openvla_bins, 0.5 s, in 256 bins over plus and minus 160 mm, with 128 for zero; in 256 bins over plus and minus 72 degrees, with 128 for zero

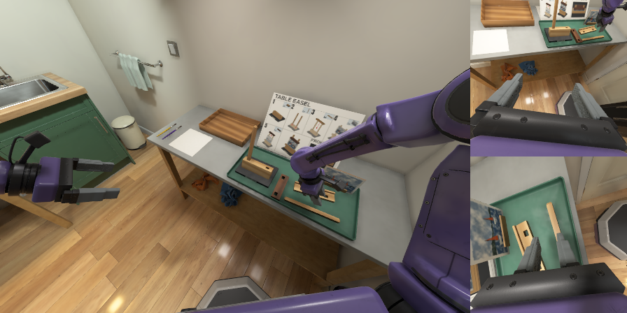R 318 157 595, 48 69 53, -55 72 -43, 32. L -333 61 417, 63 13 77, 58 58 -57, 94. Camera 632, 0 -69 -73

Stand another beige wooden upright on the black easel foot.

135 135 125 119 123 125 87 128 128 128 128 128 128 255
